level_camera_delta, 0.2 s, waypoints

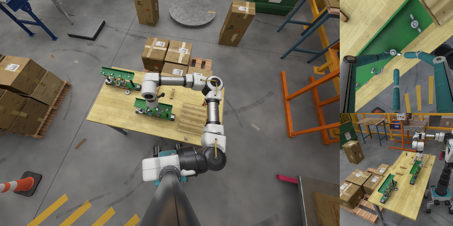R -113 857 346, 0 100 0, 6 0 -100, 42, tips 0 -27 199, 24 14 200, -25 14 199. Base. Camera 1046, 0 93 36, 100 0 0

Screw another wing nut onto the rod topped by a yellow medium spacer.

R506485508500500500503t500495501i500500500m500500500 B500500500
